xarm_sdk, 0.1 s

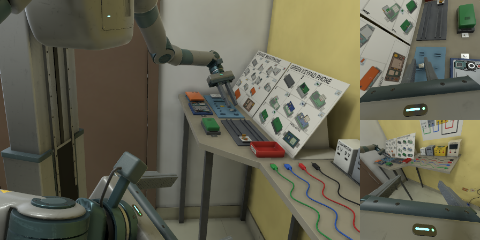R 409 -354 165, 41 85 -34, 77 -52 -36, 128. L 382 724 47, 51 -47 -72, -79 -60 -16, 27. Base. Camera 478 -790 470, -21 92 -33, 97 24 4
right.set_servo_cartesian([408.6, -353.6, 164.8, -133.3, -60.0, 13.4])
right.set_gripper_position(850)
left.set_servo_cartesian([381.7, 724.0, 46.9, -167.5, -42.3, -61.4])
left.set_gripper_position(179)
base.move(0.0, 0.0, 0.0)

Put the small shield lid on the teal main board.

right.set_servo_cartesian([408.3, -353.6, 164.8, -133.2, -60.1, 13.4])
left.set_servo_cartesian([382.7, 724.3, 42.8, -167.4, -42.1, -61.5])
base.move(0.0, -0.1, 0.0)
